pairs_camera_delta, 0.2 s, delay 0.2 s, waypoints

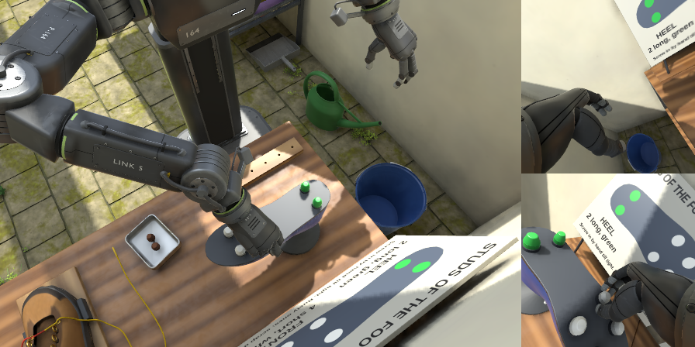R 5 121 684, 1 43 90, 77 57 -28, 21, tips 12 22 105, 20 57 106, 5 56 106, -8 33 51, -18 33 46. L 246 -200 731, 3 44 90, -76 -57 31, 53, tips 13 -7 104, 20 -72 106, 5 -72 105, -8 -34 55, -18 -33 50. Base. Camera 864, -4 -44 -90

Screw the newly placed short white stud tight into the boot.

R: position x=+1 y=+2 z=-3 rotation rx=-1.5 ry=-22.9 rz=-49.7 grip=-1 thumb thumb_x=+0 thumb_y=+2 thumb_z=+0 index index_x=-1 index_y=-2 index_z=+0 middle middle_x=+0 middle_y=+0 middle_z=+0 ring ring_x=+0 ring_y=+0 ring_z=+4 little little_x=+0 little_y=+0 little_z=+3 | L: position x=+0 y=+0 z=+0 rotation rx=-0.1 ry=+0.1 rz=+0.0 grip=-1 thumb thumb_x=+0 thumb_y=+0 thumb_z=+0 index index_x=+0 index_y=+0 index_z=+0 middle middle_x=+0 middle_y=+0 middle_z=+0 ring ring_x=+0 ring_y=+0 ring_z=-1 little little_x=+0 little_y=+0 little_z=+0 | base forward=+0 left=+0 turn_left=+0.0
